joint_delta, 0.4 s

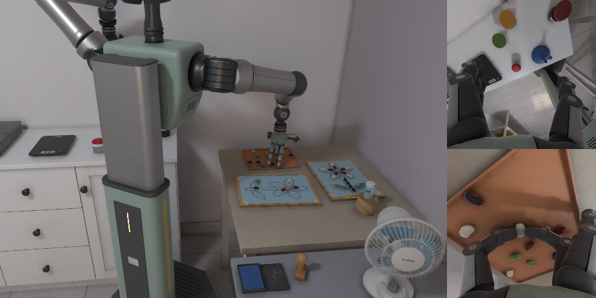R joints 76 35 -107 64 -66 2 -66, 573 -314 7, -7 -1 -100, -99 -12 7, 11, tips 0 -16 128, 23 97 134, 0 12 130, -23 97 134. L joints 14 135 -5 126 -70 41 -144, 341 443 427, 0 0 -100, 0 -100 0, 126, tips 0 76 145, 23 -74 147, 0 -74 147, -23 -74 147. Torso joints 775. Base. Camera -989 -733 839, 82 37 -44, 42 -91 1

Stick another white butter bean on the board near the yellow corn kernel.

R534554496599481488552489t500503499i500494504m500495498r500495504 L501501500500499501500500
